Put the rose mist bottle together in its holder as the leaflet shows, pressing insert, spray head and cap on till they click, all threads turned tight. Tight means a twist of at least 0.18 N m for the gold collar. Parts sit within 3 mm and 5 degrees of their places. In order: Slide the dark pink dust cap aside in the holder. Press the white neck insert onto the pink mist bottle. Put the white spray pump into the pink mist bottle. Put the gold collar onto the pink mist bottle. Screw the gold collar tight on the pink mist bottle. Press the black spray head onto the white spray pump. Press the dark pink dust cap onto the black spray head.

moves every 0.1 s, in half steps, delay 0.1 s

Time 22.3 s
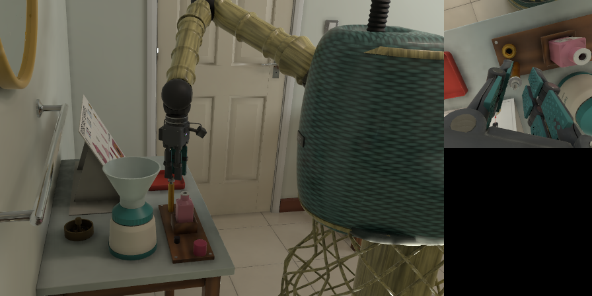C521 R470637546500600500474500403027e485523651

R501508498
hold
hold
R502500501500500500473
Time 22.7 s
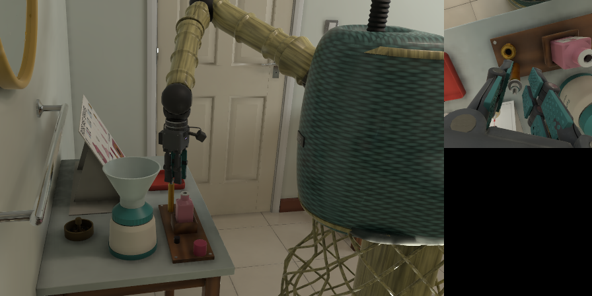C521 R470638546500600500474500403027e485523650

hold
hold
hold
hold
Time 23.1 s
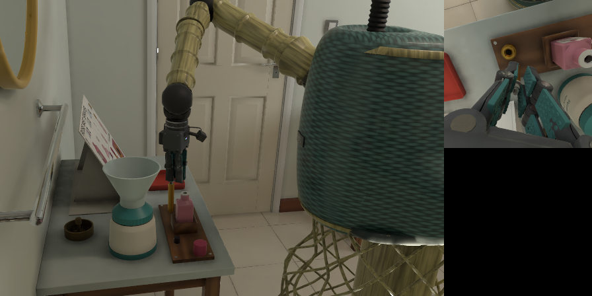C521 R471638546500600500474500403012e485523650

hold
R499482497e506498507
R499462497
R500438500
R500418500e532464517
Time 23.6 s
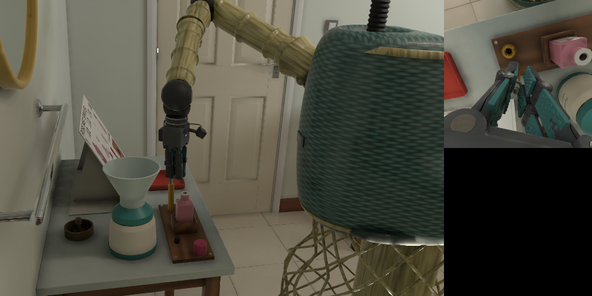C521 R470635546500600500474500403012e486522651

R501404498e535462519
R501398498501498498500e537458515
R503394493501488498500e535458510
R508402482501480498500e523462498
